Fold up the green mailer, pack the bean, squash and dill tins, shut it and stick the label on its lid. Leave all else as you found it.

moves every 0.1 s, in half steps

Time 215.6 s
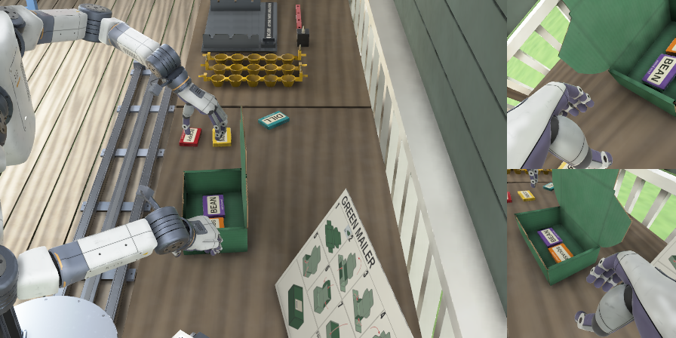C536 R458754522474591533578500562046t515516624i521577625m504577625r488577621l472580609e384701446 L459754636500600500404500529074t515497625i521409625m504408626r487409621l473407608e379703704

L526502623500520500500
L538504623500522500500e473464524
L549504623502522500500e492476511
L555504622502522500500
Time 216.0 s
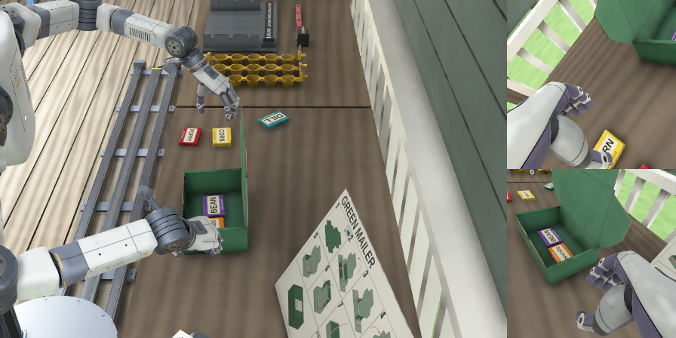C536 R458754522474591533578500562046t515516624i521577625m504577625r488577621l472580609e384701446 L467755665500600500411500545074t515497625i521409625m504408626r487409621l473407608e372697710

L554506618500522500500
L554506618500524500500
L549508609500522500500
L545510598500518498500
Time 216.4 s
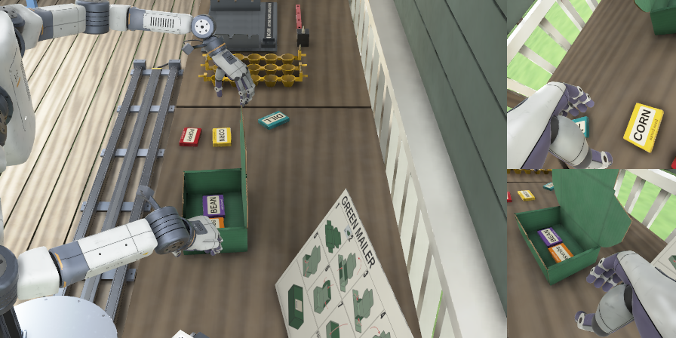C536 R458754522474591533578500562046t515516624i521577625m504577625r488577621l472580609e384701446 L478756689500600499419500558074t515497625i521409625m504408626r487409621l473407608e378699706

L532530569502514498500
L517548540502508500500
L507538518
hold
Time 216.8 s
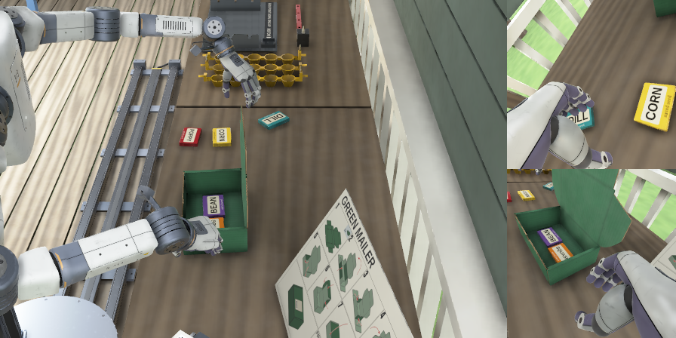C536 R458754522474591533578500562046t515516624i521577625m504577625r488577621l472580609e384701446 L482763696499600499422500562074t515497625i521409625m504408626r487409621l473407608e386702700

L500500502
hold
hold
hold
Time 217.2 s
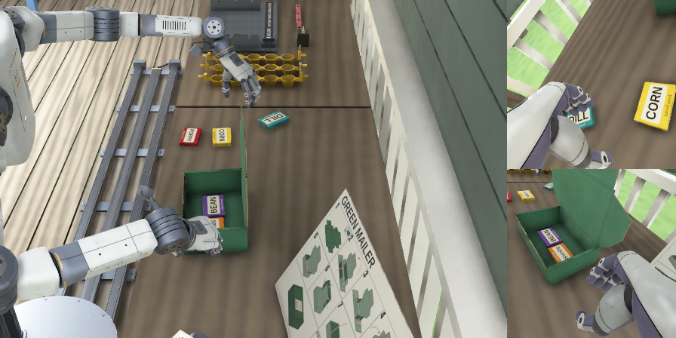C536 R458754522474591533578500562046t515516624i521577625m504577625r488577621l472580609e384701446 L482763696500600500422500562074t515497625i521409625m504408626r487409621l473407608e386702700

B501504497
B503514488
B506528475
B509542463
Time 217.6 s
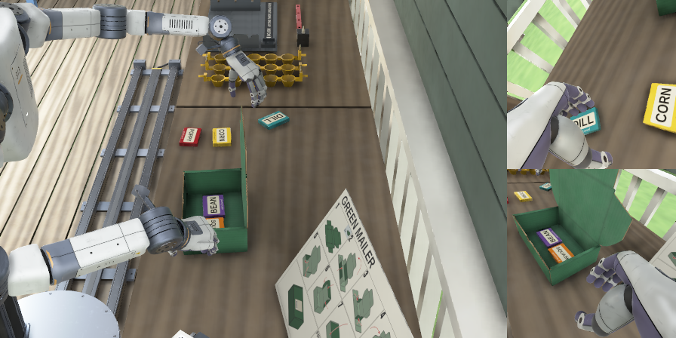C536 R455754523476591535581500558046t515516624i521577625m504577625r488577621l472580609e380701450 L488763696500600500425500566074t515497625i521409625m504408626r487409621l473407608e391702704

B509552455
B508556451
B506555452
B503549457
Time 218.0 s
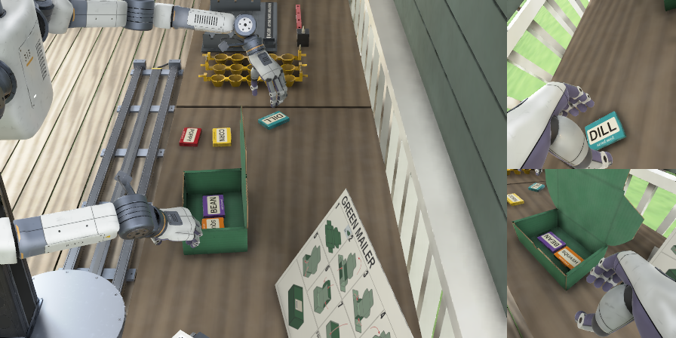C536 R446754531481591537589500546046t515516624i521577625m504577625r488577621l472580609e361701468 L503763698499600500436500576074t515497625i521409625m504408626r487409621l473407608e409702718

B502539465
B500526477
B499511490
hold
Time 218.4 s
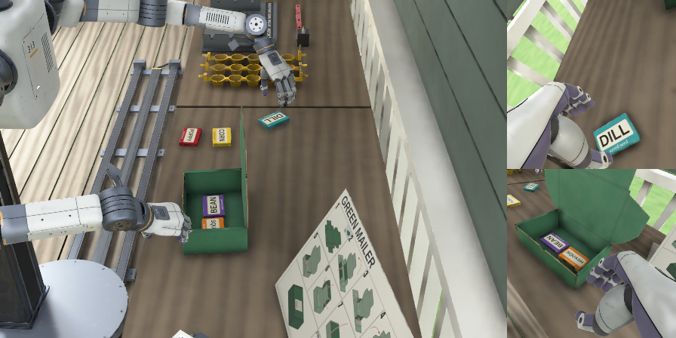C536 R441753535483591538591500540046t515516624i521577625m504577625r488577621l472580609e351701479 L509763698499600500440500580074t515497625i521409625m504408626r487409621l473407608e417702724

hold
hold
hold
hold
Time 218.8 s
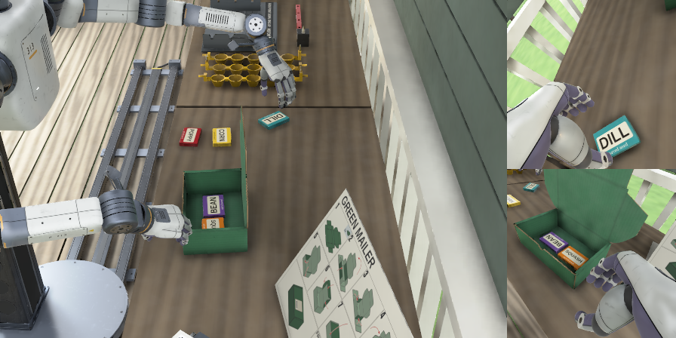C536 R442754533483591539591500541046t515516624i521577625m504577625r488577621l472580609e351701478 L509763696500600500440500580074t515497625i521409625m504408626r487409621l473407608e417702724

hold
hold
hold
hold
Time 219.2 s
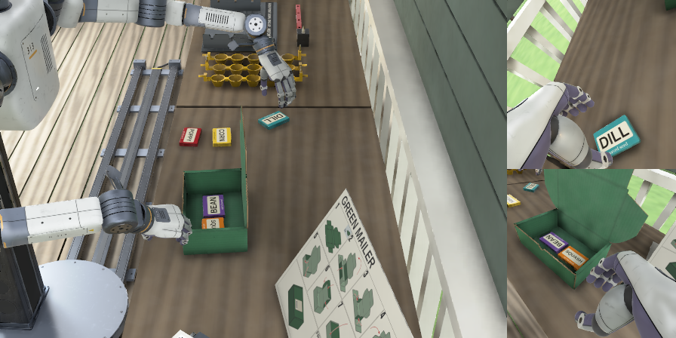C536 R442754533483591539591500541046t515516624i521577625m504577625r488577621l472580609e351701479 L509763697500600500440500580074t515497625i521409625m504408626r487409621l473407608e417702724

hold
L500532502
L500562504
L500570502
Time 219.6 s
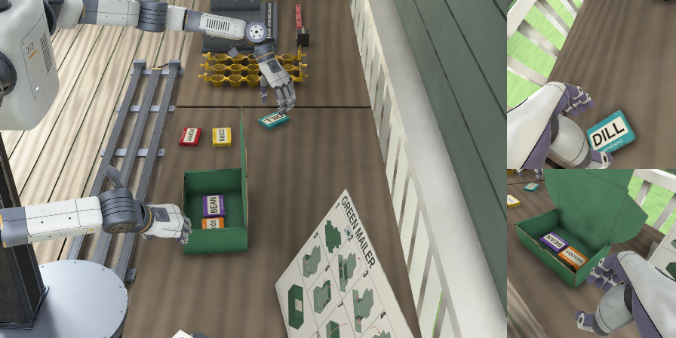C536 R441754534483591539591500541046t515516624i521577625m504577625r488577621l472580609e351701479 L509771697499600500440500580074t515497625i521409625m504408626r487409621l473407608e418705722

L502558502
L500554500
L500546500
L500528500
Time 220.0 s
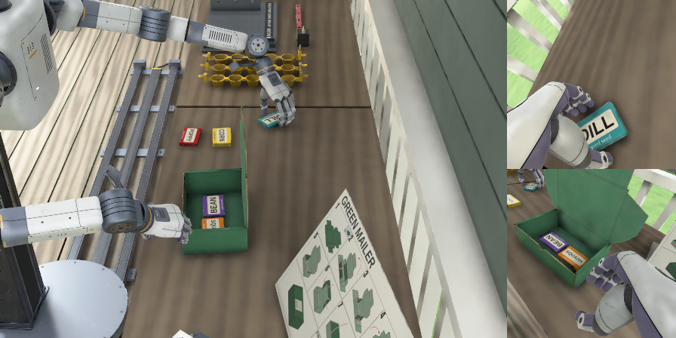C536 R441754534483591539591500541046t515516624i521577625m504577625r488577621l472580609e351701479 L509782697500600500440500580074t515497625i521409625m504408626r487409621l473407608e419710716

hold
hold
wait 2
Lt500496500i500505500m500505500r500505500l500507501
Ll500508501
